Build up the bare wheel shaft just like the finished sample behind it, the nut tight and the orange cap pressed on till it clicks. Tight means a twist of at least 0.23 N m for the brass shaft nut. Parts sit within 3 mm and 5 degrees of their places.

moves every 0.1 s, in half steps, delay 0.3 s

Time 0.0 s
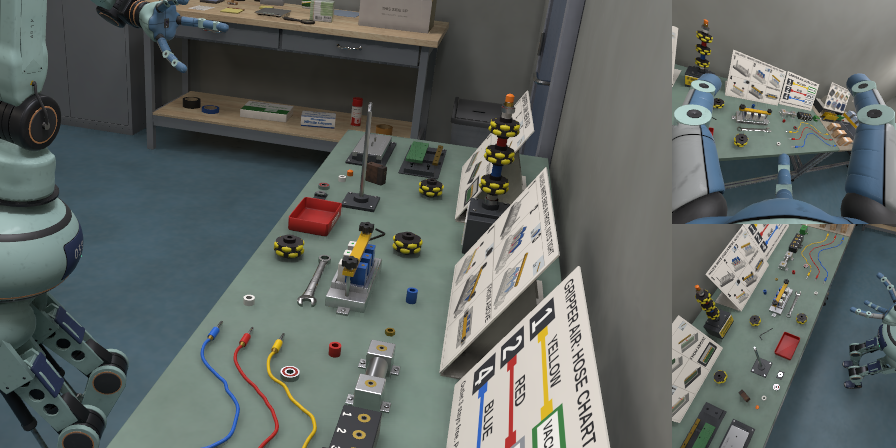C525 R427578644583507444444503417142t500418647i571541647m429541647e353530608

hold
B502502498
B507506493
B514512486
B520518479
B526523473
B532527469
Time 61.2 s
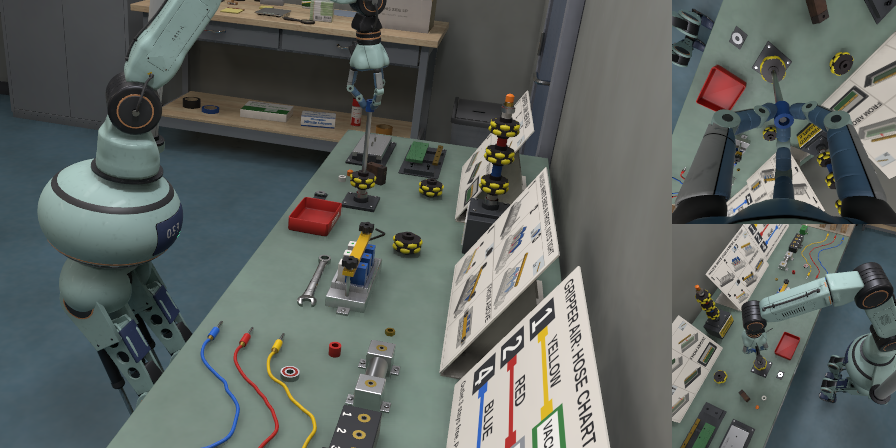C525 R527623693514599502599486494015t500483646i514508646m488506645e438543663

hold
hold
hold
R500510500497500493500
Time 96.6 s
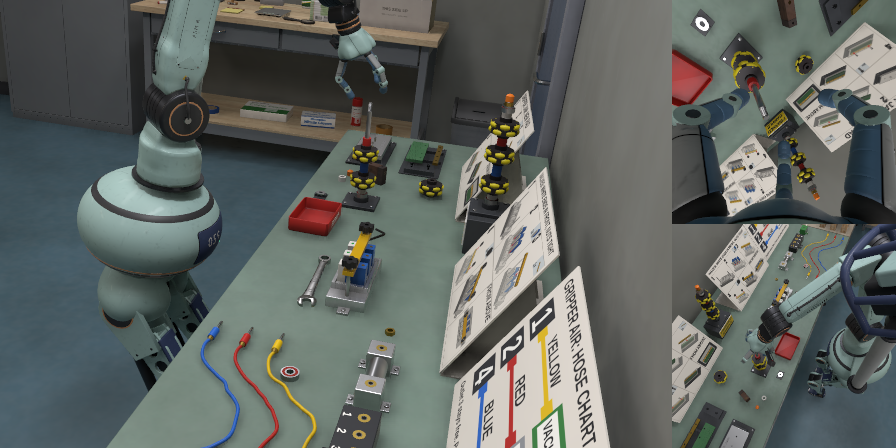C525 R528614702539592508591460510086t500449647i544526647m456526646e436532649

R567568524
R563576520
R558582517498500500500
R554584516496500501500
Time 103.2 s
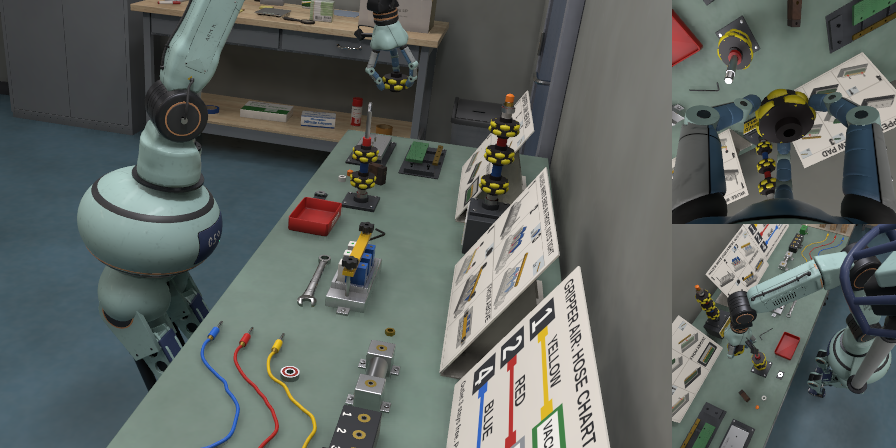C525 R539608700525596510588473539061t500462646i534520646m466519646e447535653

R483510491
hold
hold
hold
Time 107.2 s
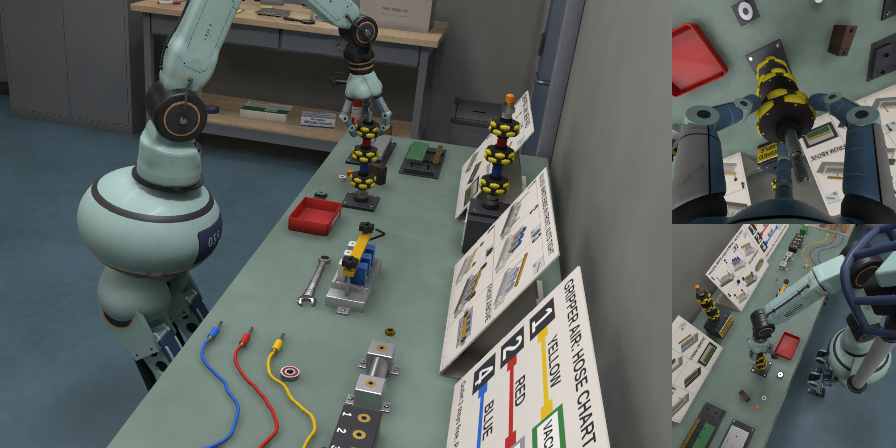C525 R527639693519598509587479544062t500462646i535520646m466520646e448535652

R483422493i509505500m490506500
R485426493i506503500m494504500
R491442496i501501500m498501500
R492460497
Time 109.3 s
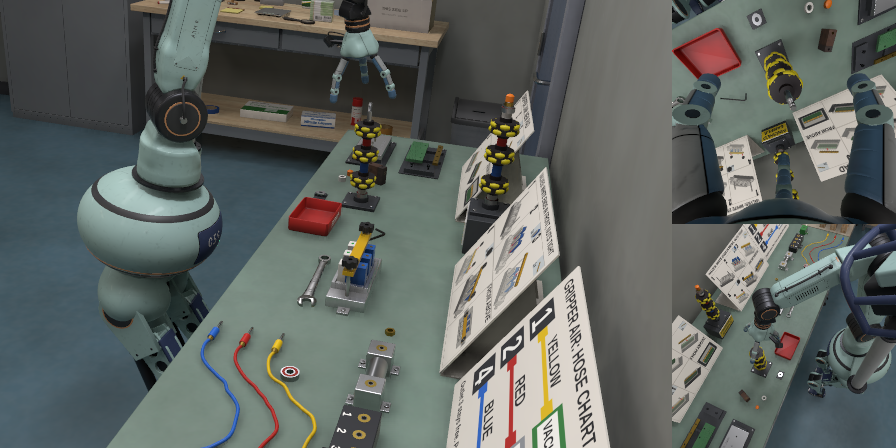C525 R522614691519598509587479544142t500418647i571541647m429541647e435531647

R502544580502490490500t500506500i491495500m509495500
R496556577504488489500t500505500i491494500m510495500
R490568567504488491500t500505500i490494500m510494500
R485576560503488492500t500507500i491495500m510494500
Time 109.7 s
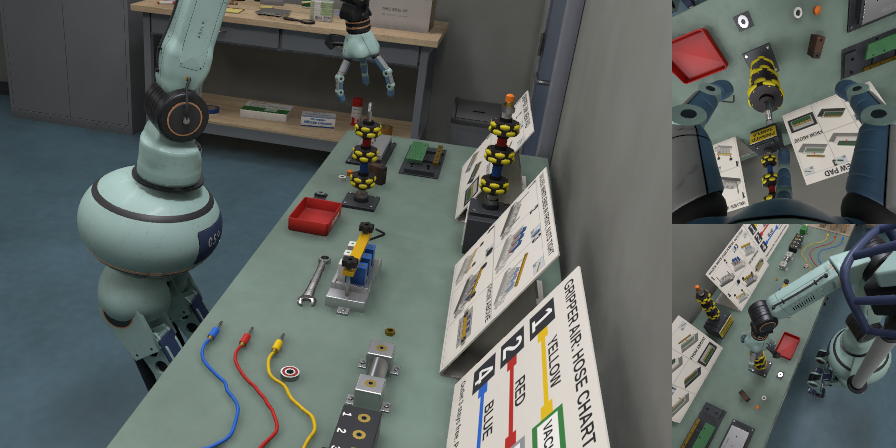C525 R524617702522597509584476549120t500432647i559534647m441534647e440533651

R482580554503488496500t500508500i490495500m510494500
R481582547500488502500t500508500i490494499m510494498
R482588541496488509500t500508500i490494496m510494494
R483590538491488517500t500508500i490494491m510494489
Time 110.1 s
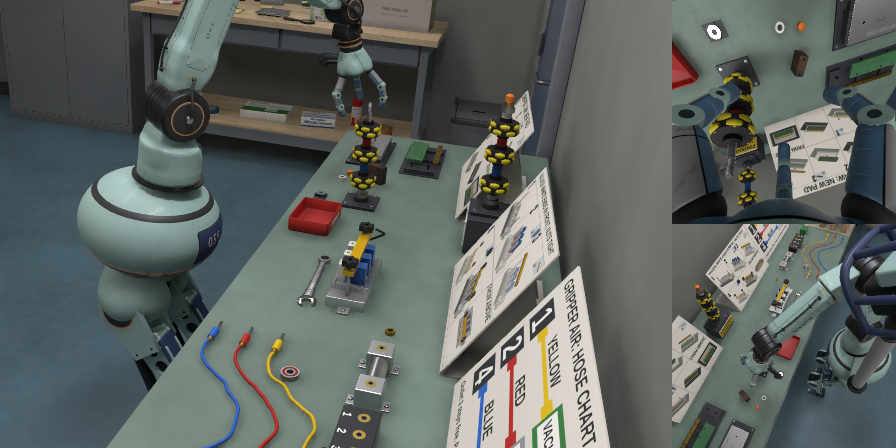C525 R522632718527595513578470555097t500439647i548527647m453527647e446535658

R486590532488486522500t500508500i488493487m511494488
R487592526485488524500t500512494i490494490m510494492
R489590518486488522500t500512490i492496494m503498496
R492582513489490518500t500512488i498499499m503498499
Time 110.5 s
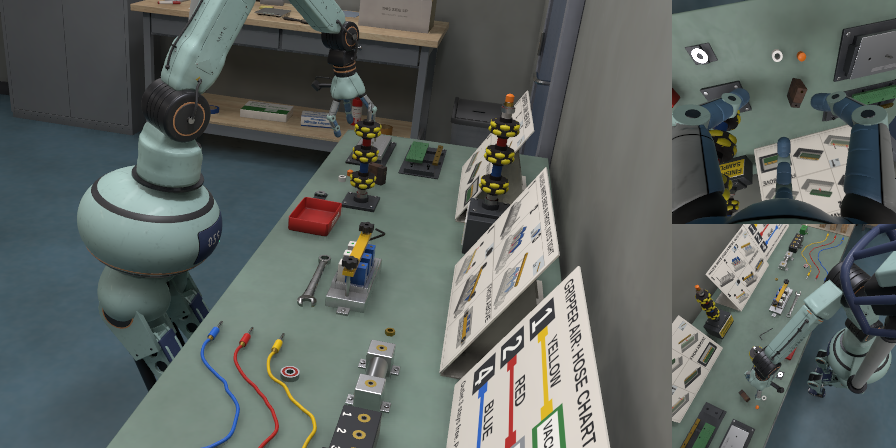C525 R518651728520597511574477563069t500450647i535520642m467519641e455541669

R495564505494492513500t500511492i498499500m502499500
R498544502497494508500t500508497m501500500
R500520500t500502502i492495496m507496496
Rt500494503i499499500m501500500
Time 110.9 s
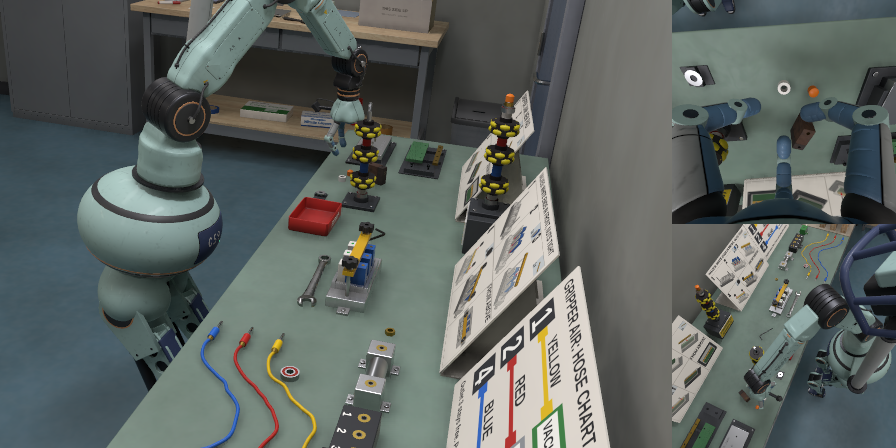C525 R515670732503600502570497571045t500465637i524514633m475514633e467553681

Rt500499498
Rt500502497
R500504500t500504497
R500520502t500503499i500500499m500499500
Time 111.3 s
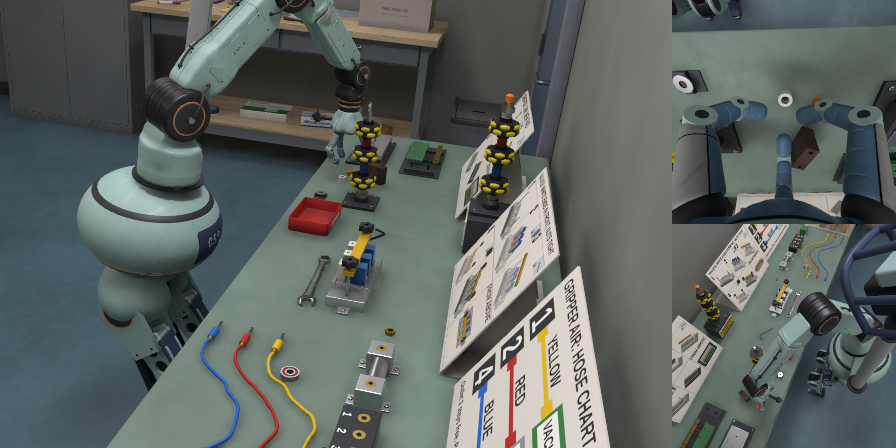C525 R515676732500600500568500573035t500470636i520511631m479512631e470557684

R500538502i501501500m499500500
R500556502
R500564500
R500552500
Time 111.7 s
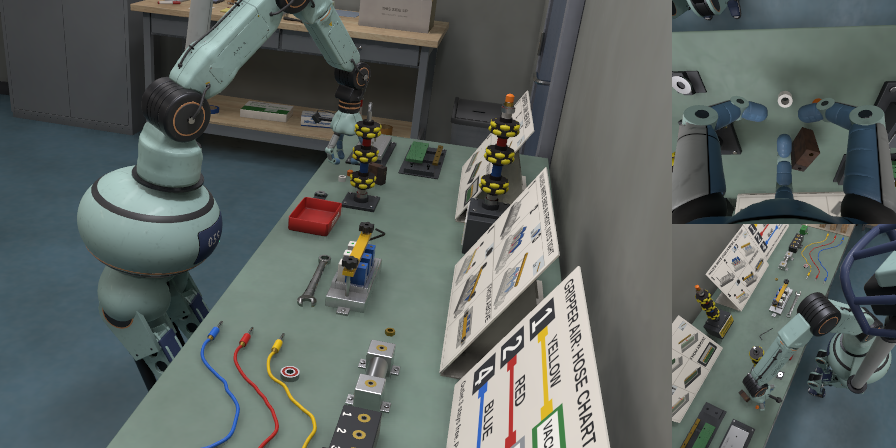C525 R515678732500600500568500573037t500472633i522513632m477513633e471558684

R500534500500500498500
R498516500
hold
R500504500m500500501
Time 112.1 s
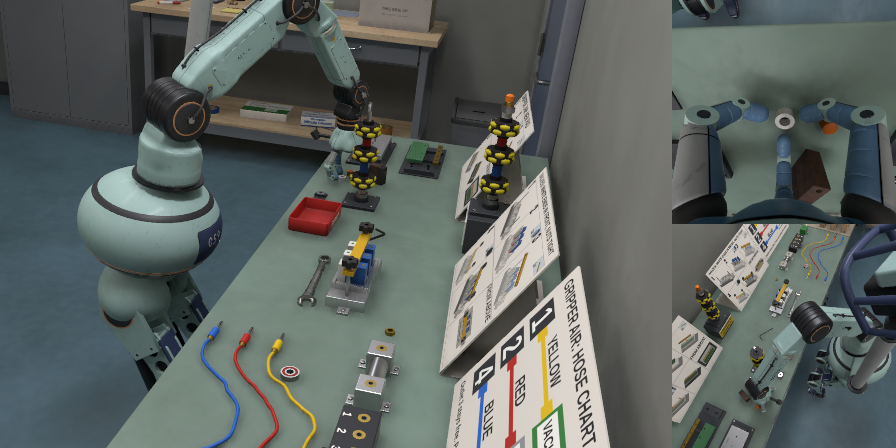C525 R515690732500600500569500573038t500473633i523513632m477513633e475564688

hold
Rt500505501i497498501m504498501
R500500500
R500498500t500504500i496498500m504498500
Rt500503500i496497500m504498500
Rt500503500i496497500m504498500
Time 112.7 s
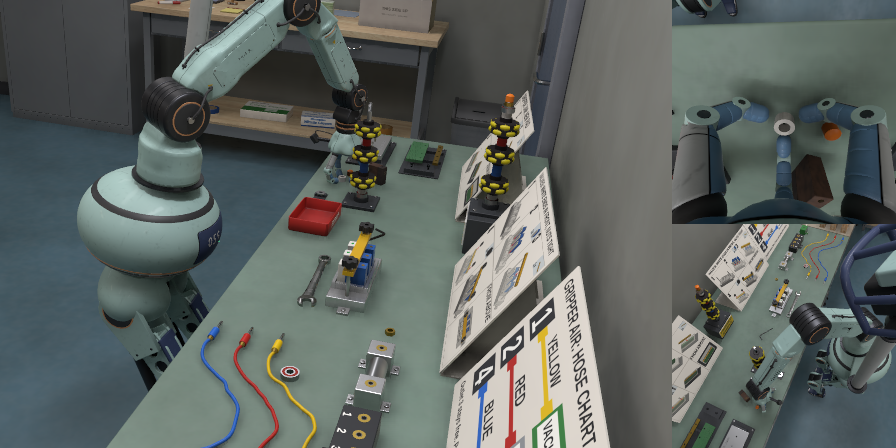C525 R515692732501600500568499573035t500474632i522513632m478513632e475565689

Rt500503500i496497500m504498500
Rt500504500i496498500m504497500
Rt500504500i496498500m504497500
Rt500499500i498499500m500499500
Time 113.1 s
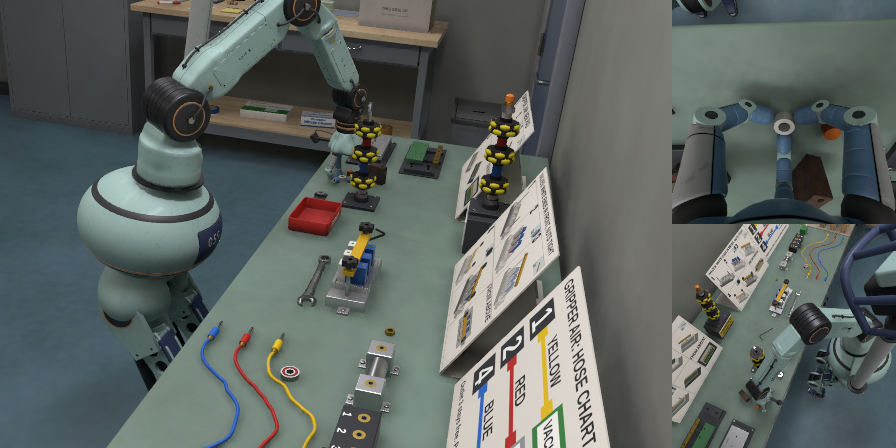C525 R515692732500600500568500573024t500480633i518510633m483510633e475565689

Rt500501498i497499498m503499498
R500498500t500503497i495497496m506497496
R500490500t500505497i493496495m508496495
R500482500
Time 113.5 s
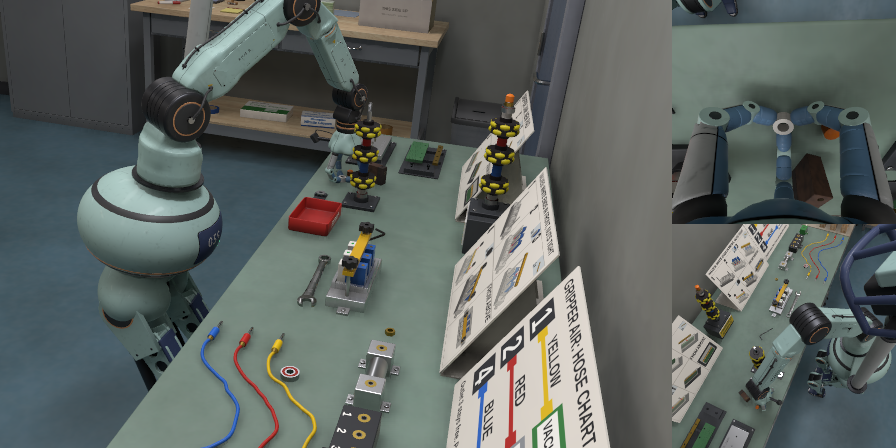C525 R515692732500600500569500573018t500482633i515508633m485508633e475565689

R498470500m506497496
R500462500
R500464500
R500474500
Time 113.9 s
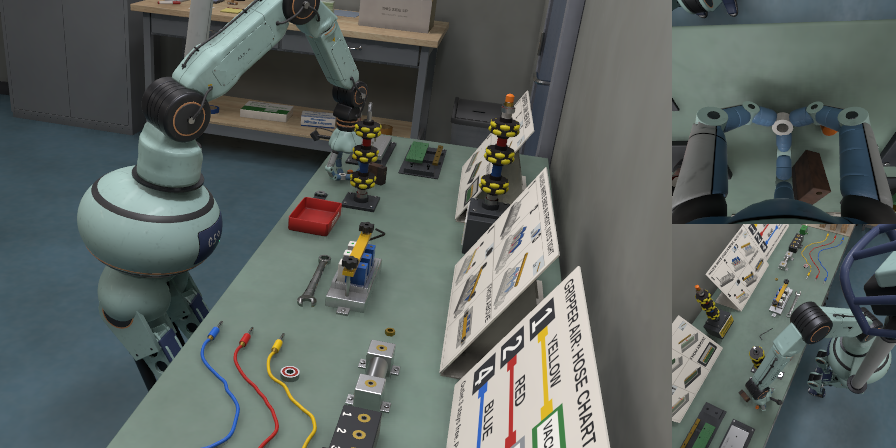C525 R515689732500600500569500573016t500483632i514507632m486508632e475564688

R500486500
hold
hold
R501480494502498498500t500506497i492496495m508495495
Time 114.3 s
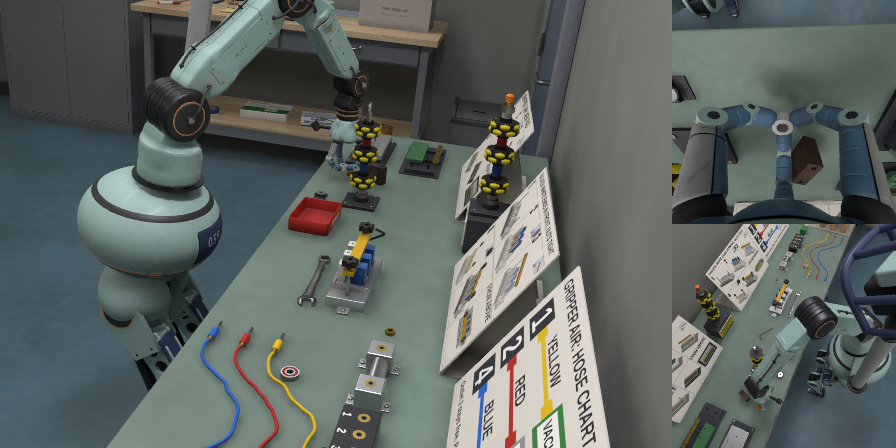C525 R515682732501600500569499573016t500483632i514507632m486508632e472560686

R503456486505498495500t500510494i487493491m513492490
R506428477508496487500t500512492i485491488m516491487
R507412471514494480500i485491488
R508402465517494477500
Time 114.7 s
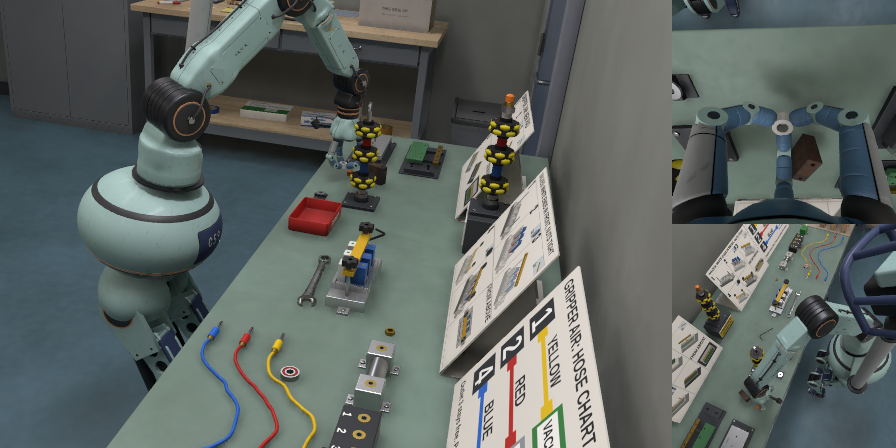C525 R515680732501600501568499573016t500483632i514507632m486508632e471558685

R509398461517494475500m516490487
R510398459512494478500
R512400457507494483500
R516402456496494497500
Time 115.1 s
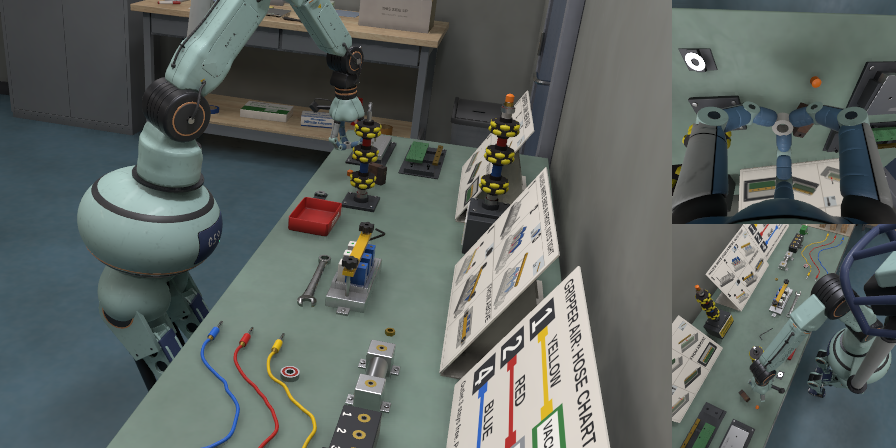C525 R517662726514598511564482575016t500483632i513507632m487508632e460545672

R519404455486494510500
R521406451482494519500
R522412445481494525500
R524424435481492525500
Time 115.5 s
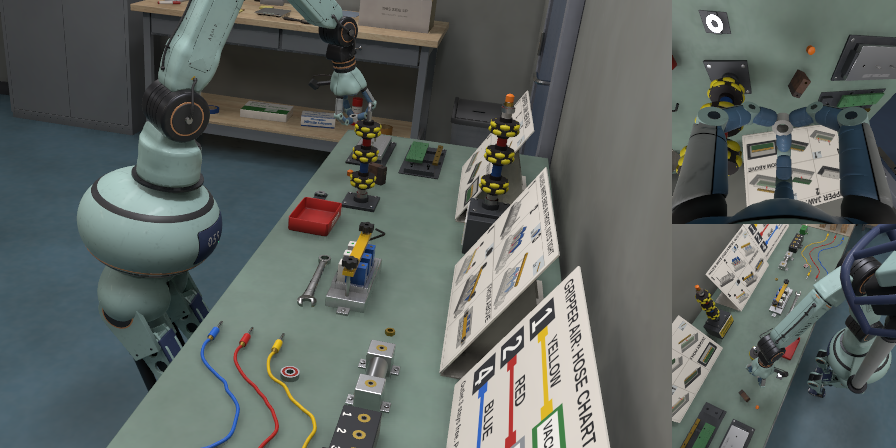C525 R520639717525595517558471576016t500483632i513507632m486508632e447536658

R527442430483494523500
R523472441489496518500
R516500458494496511500
R508508477
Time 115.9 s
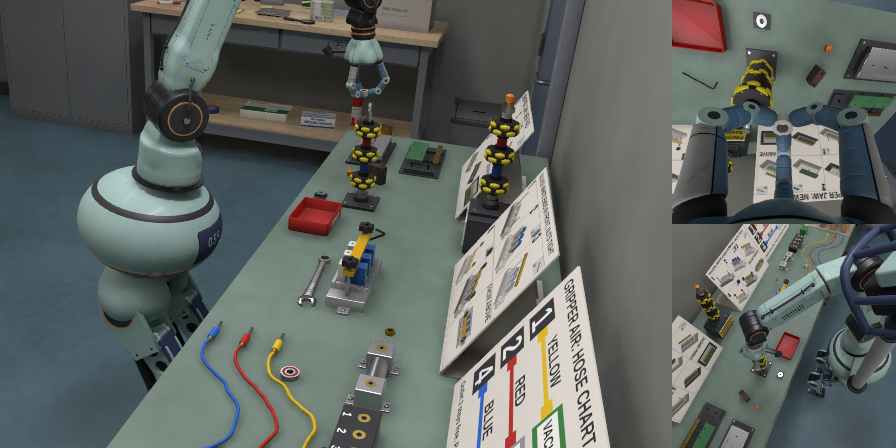C525 R524620704509599505556490582016t500483632i513507632m486508632e447535655

hold
hold
R500500500
R502502500
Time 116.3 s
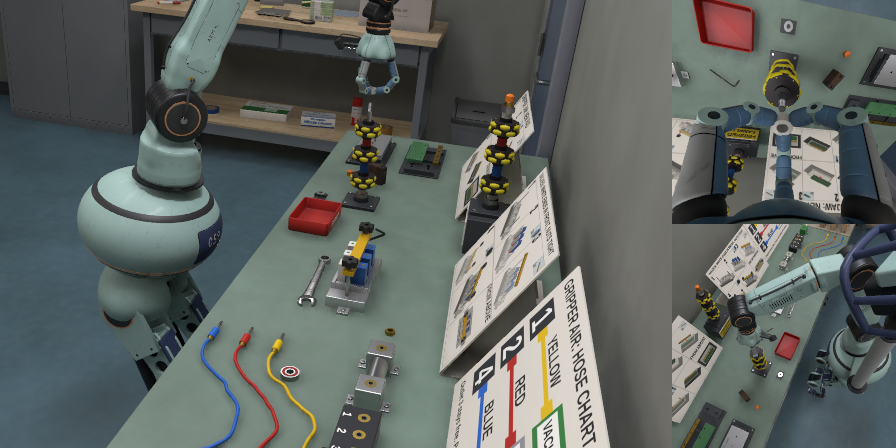C525 R527617694500600501555499584016t500483632i513507632m486508632e451537655

R500512500
R500520502
R500522500500500498500
R500520500
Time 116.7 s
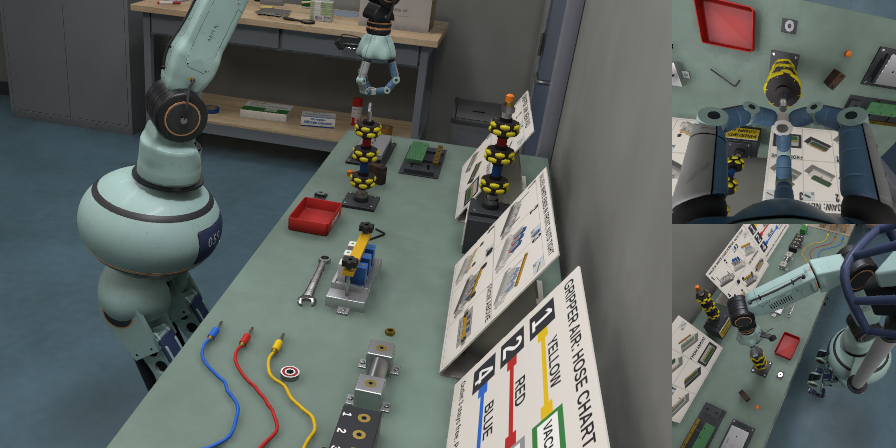C525 R527618694500600500555500584016t500483632i513507632m486508632e451537655

R498520500
R498526500
R498528500
R496524501
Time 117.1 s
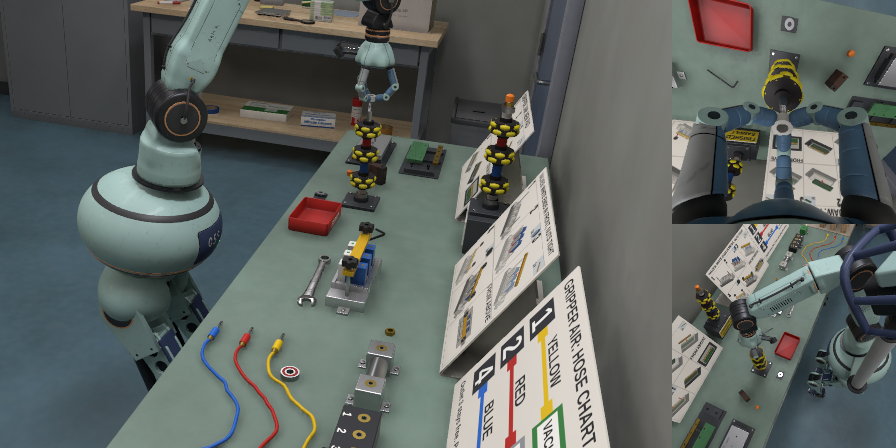C525 R527622694501600500555499584016t500483632i513507632m486508632e452537655

R498518500
R502514500
R506508501
R508506499
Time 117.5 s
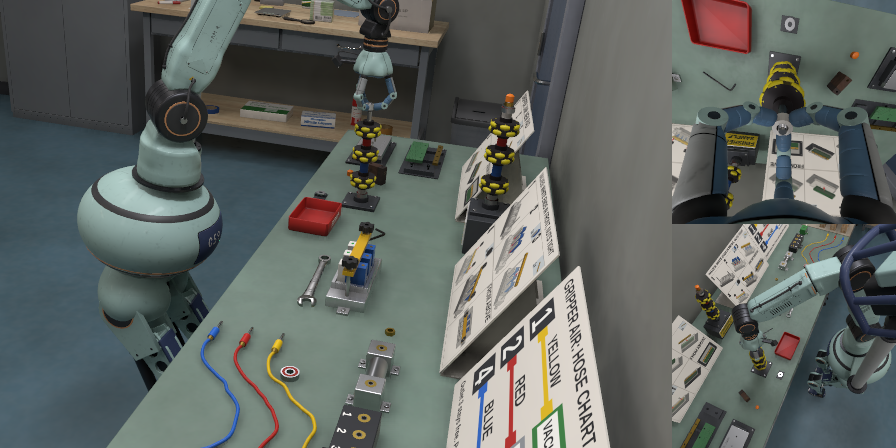C525 R527628694501600500555499584016t500483632i513507632m486508632e453537655

R506508499
R502504500
hold
hold
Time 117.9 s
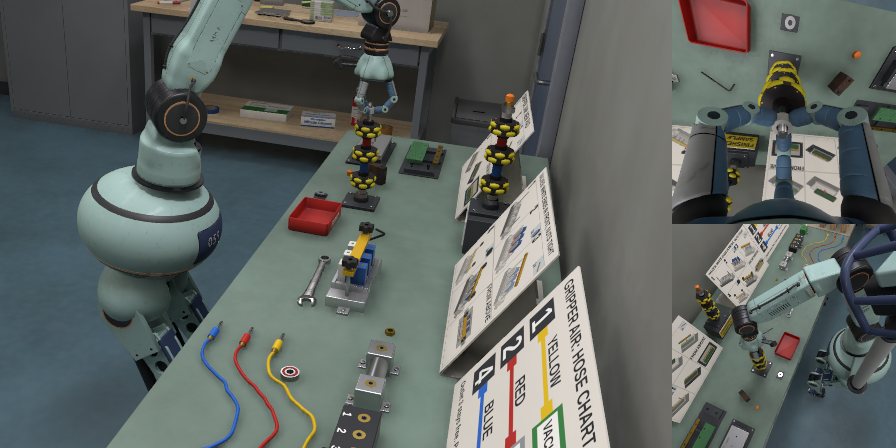C525 R527629694501600500555499584016t500483632i514506631m487507632e454538656

hold
R500512500
R498522500
R500522500
R500518500
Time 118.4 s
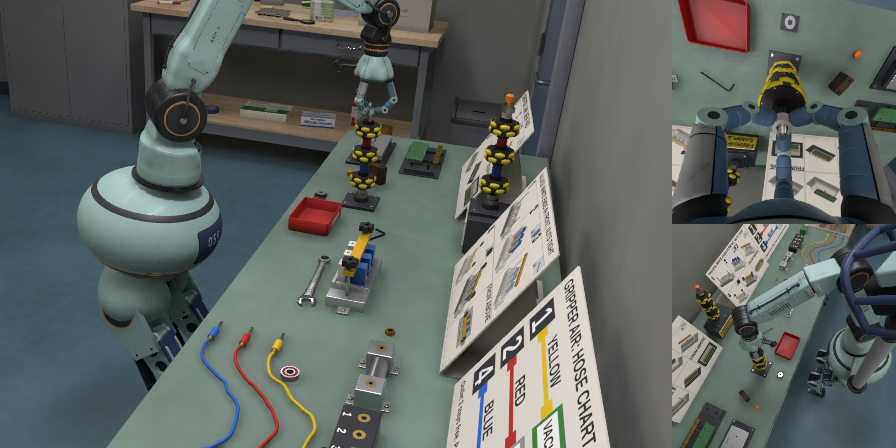C525 R527630694501600500555499584016t500483632i514507631m487507632e454538656

R500510500
hold
hold
Rt500506497i492496495m509494494
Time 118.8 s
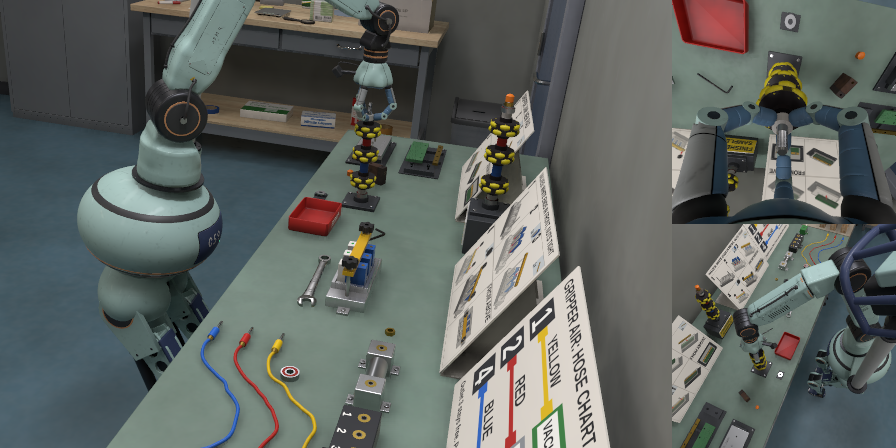C525 R527634694501600500555499584016t500483632i514507631m486507632e455539657

R500496500t500501500i499500500m501500500
R500480500t500498500i502501500m498501500
R500462500t500496500i504502500m496502500
R500444500t500493500i506504500m494503500
R500432500i506504500m494503500
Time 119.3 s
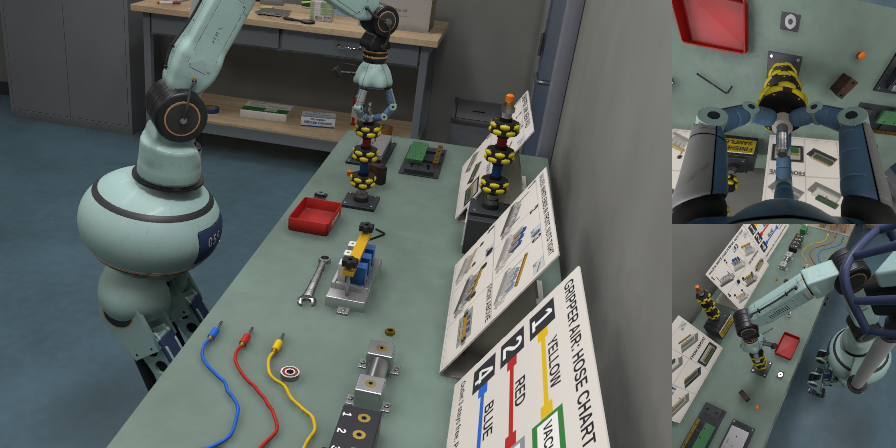C525 R527634694501600500555499584017t500482632i514507632m486508633e455539657

R500442500t500498500i503503500m497502500
R500458500
R500478500
hold
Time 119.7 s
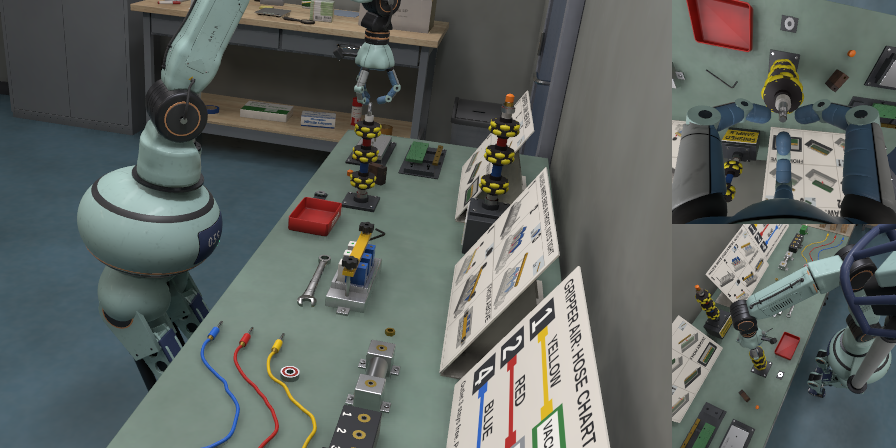C525 R527621694501600501555499584031t500475632i520511632m480511632e452537655

hold
R493500480500498498500t500496500i504502500m496502500
R485500459503498494500
R478502433504496487500m497502500
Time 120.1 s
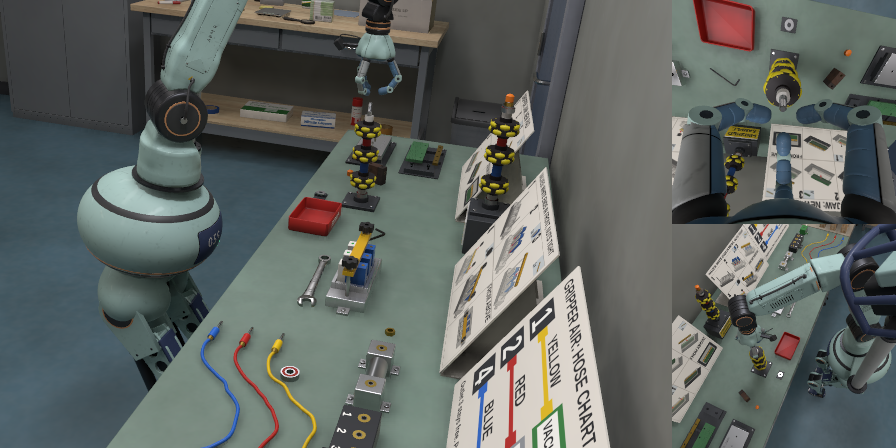C525 R527617694501600500555499584031t500476632i520512632m480511632e451537655

R471504413506494481500
R467506402504492476500
R466510396501492472500
R468512397496494475500
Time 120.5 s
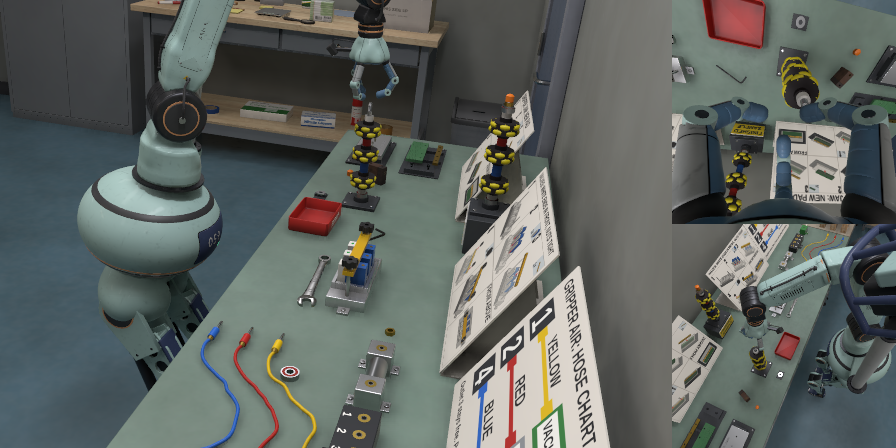C525 R524618683508600503552493585039t500472632i524514632m476513632e444534650

R470512399493494480500
R474514400492494488500
R476516398489494496500
R478516398488496500500
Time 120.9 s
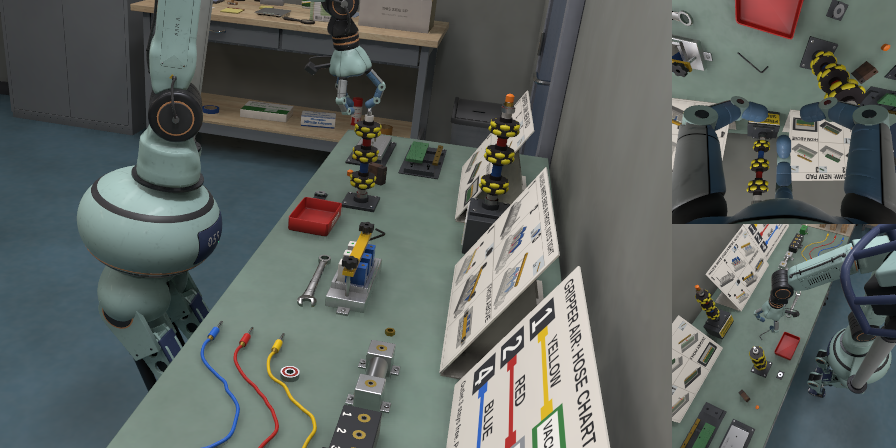C525 R517620660526596505545483588040t500472632i524514632m476514632e423530642

R478518396486496501500
R478520398485494503500
R478522396487494504500
R480522399487496502500
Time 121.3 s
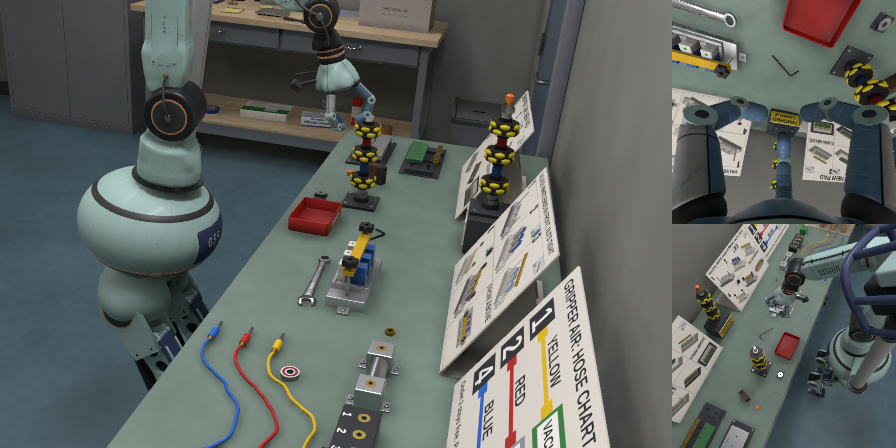C525 R512623638530595500540488591040t500472632i524514632m476514632e414529644

R480522399485496503500
R482524399487494504500
R484526397487494504500
R485528395487496506500
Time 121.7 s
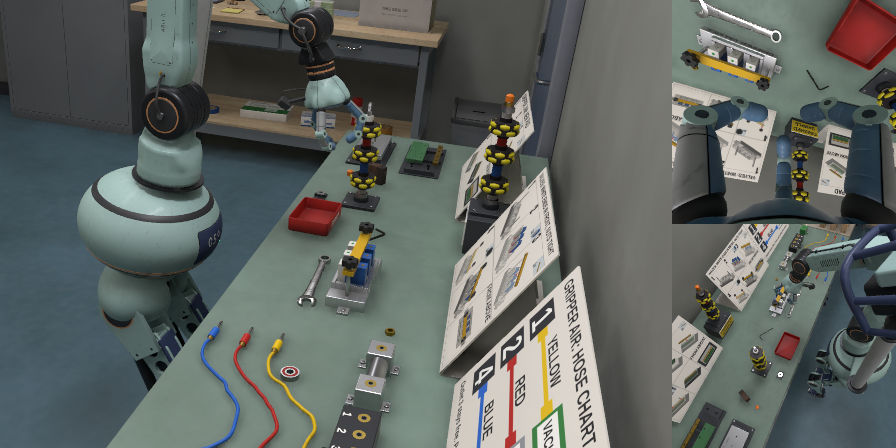C525 R507628615529595492536496593040t500472632i524514632m476514632e415529647

R484528397489496506500
R484530397489494504500
R486530400489494504500
R488532400489494506500
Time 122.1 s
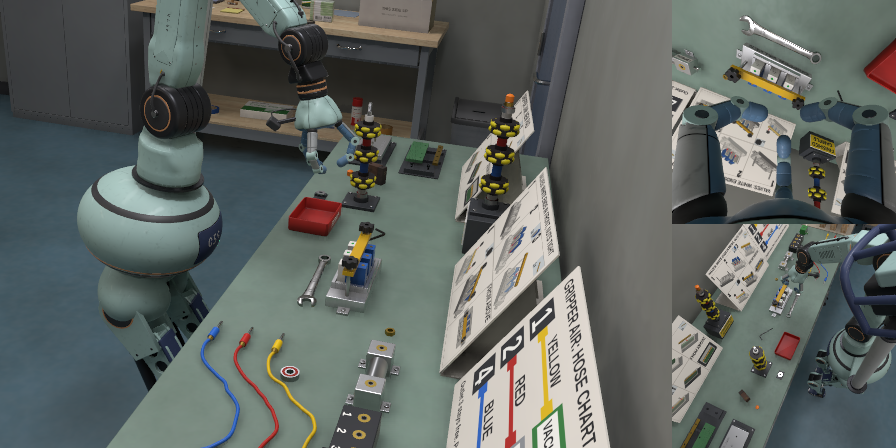C525 R503634592526595486532506595040t500472632i524514632m476514632e424530645

R488534398491494506500
R488536398491494504500
R488538398491496504500
R490538399491496504500
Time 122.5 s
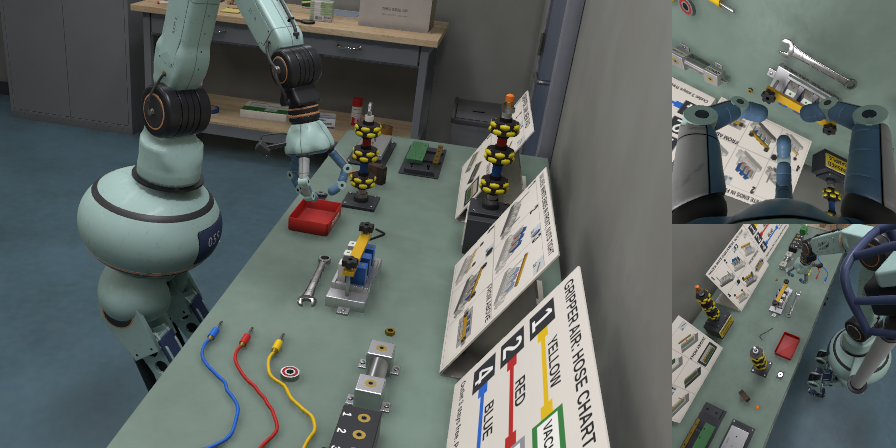C525 R499640570524595480526513596040t500472632i524514632m476514632e434531636

R492540401491494504500
R492542401493494507500
R492544399497494508500
R494546399504494511500
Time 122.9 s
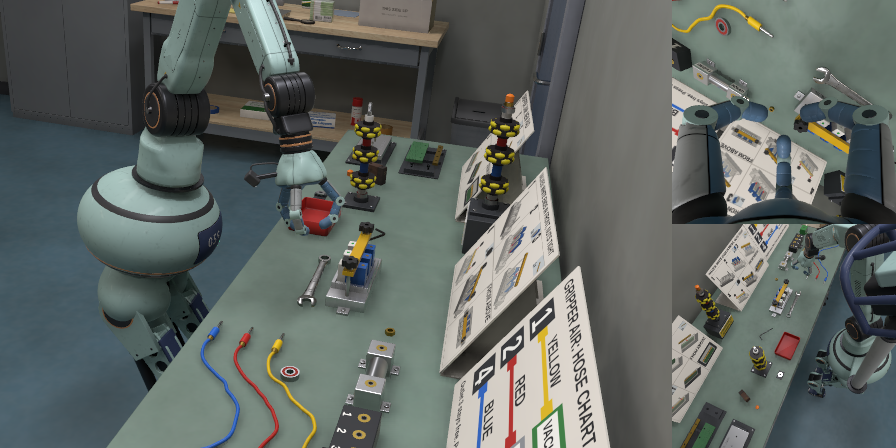C525 R497648548522595476522519596040t500472632i524514632m476514632e443536623

R496548400511492516500
R498550400517492517500
R499552404521494518500
R498554410521494516500
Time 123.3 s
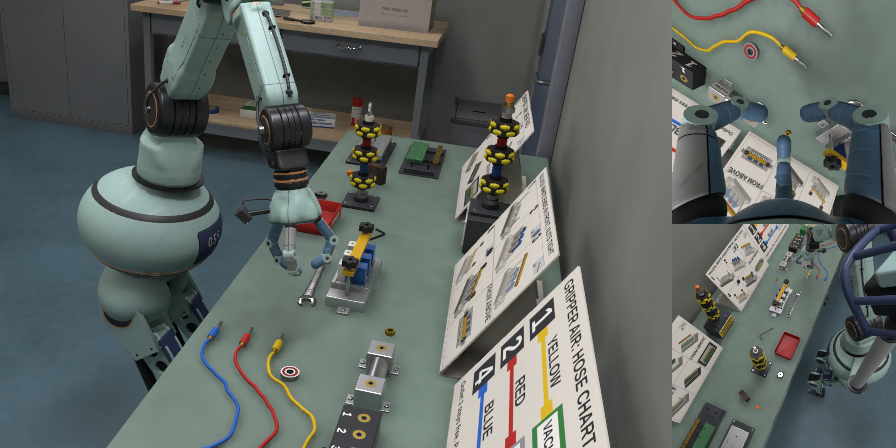C525 R495658526516596478515519597040t500472632i524514632m476514632e450546605

R498554420518494513500
R498546445513494508500
R500536467507496505500
R501520486
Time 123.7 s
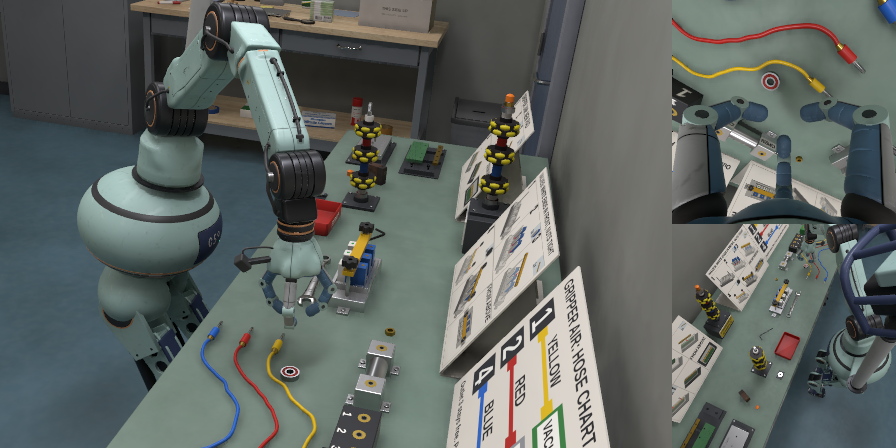C525 R494669506503600495508505600040t500472632i524514632m476514632e456567582

hold
hold
R502520500500494500500
R502542498500488498500
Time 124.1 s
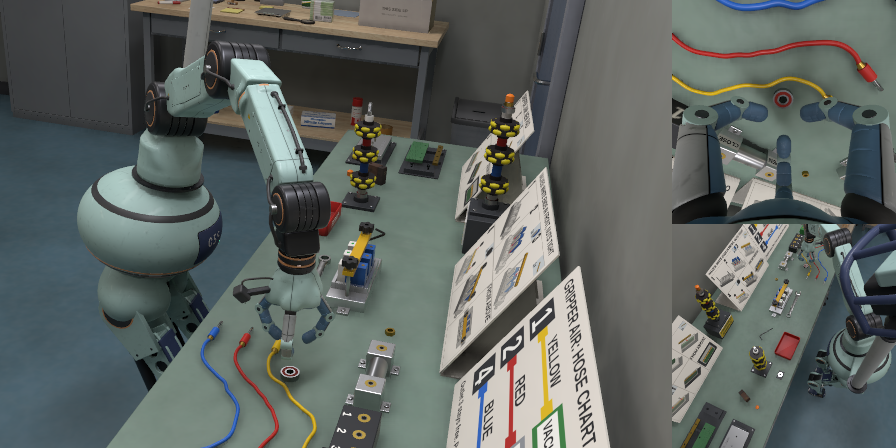C525 R493676500499600500506500600040t500472632i524514632m476514632e458582573

R502558498498486498500
R500564498498488500500
R500554500500492500500
R502534498
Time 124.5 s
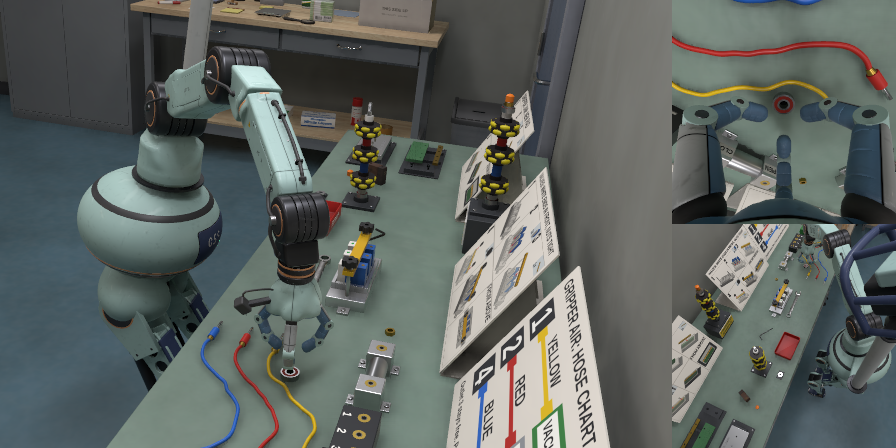C525 R494682500500600500500500600040t500472632i524514632m476514632e459584572

R500516500
hold
hold
hold
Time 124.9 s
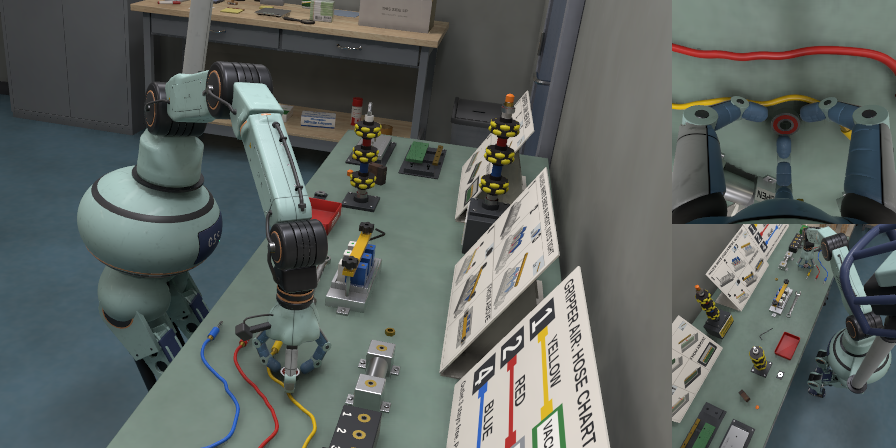C525 R494692500500600500495500600040t500472632i524514632m476514632e460590570

R500500500t500506500i496498500m504498500
R500498500
Rm504498500
Rt500503500i496498500m504498500
Rm504498500
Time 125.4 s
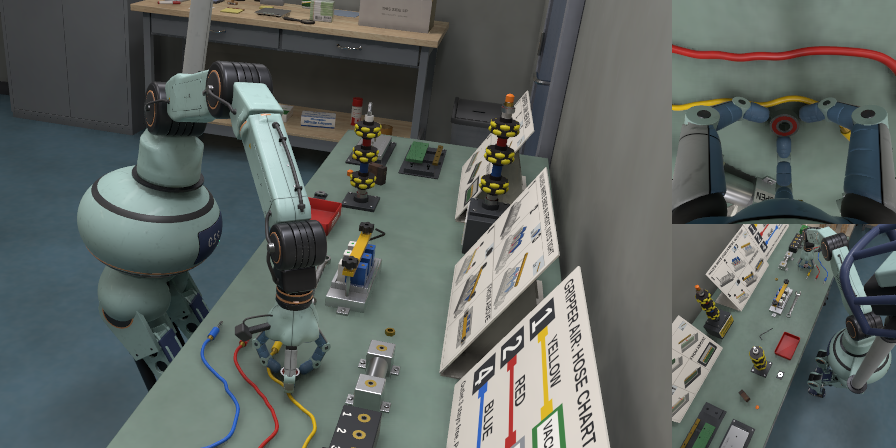C525 R494692500500600500495500600035t500475632i523513632m478513632e460590570

R500498498t500503500i500500501m500500501
R500490498t500499499i498499499m502499499
R500480500t500501498i495497497m505497496
R500468502t500503497i492495495m508495495
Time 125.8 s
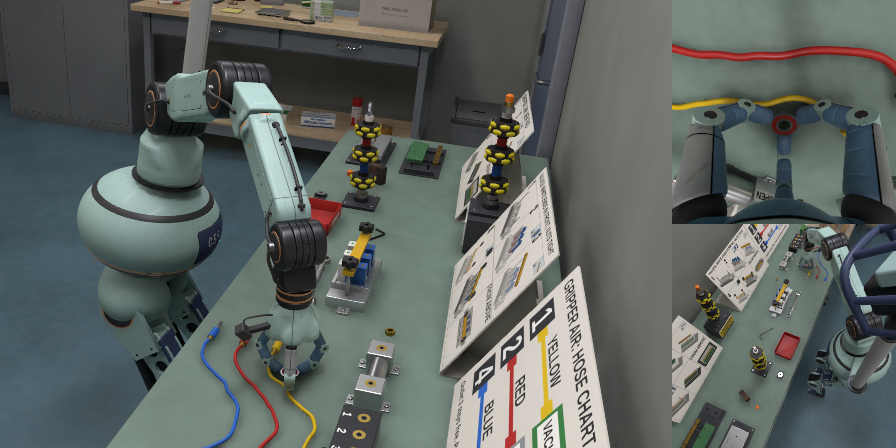C525 R494692500500600500495500600028t500479633i520511633m481511633e460589570

R500462500i494496496m507496496
R500466500m505497497
R500472500
R500484500
